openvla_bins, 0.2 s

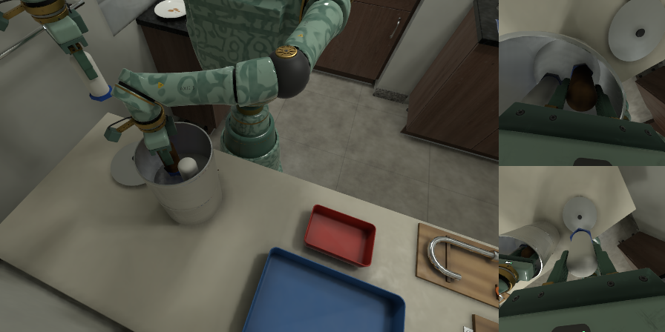R -387 -233 591, -1 52 85, -68 -63 38, 45. L -219 -35 663, 0 52 85, -33 -81 49, 45. Base. Camera 773, 0 -53 -85

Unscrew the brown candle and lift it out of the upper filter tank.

128 128 128 128 128 128 81 127 128 128 129 82 56 81 128 128 128
